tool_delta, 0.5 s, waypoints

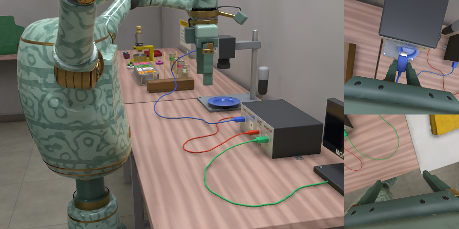R 73 221 956, 0 100 0, 7 0 -100, 110. L 149 309 1875, 30 95 6, 20 0 -98, 24. Base. Camera 591, -1 32 95, 100 2 0

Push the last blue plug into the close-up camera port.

R500501500 L511496503500501498476
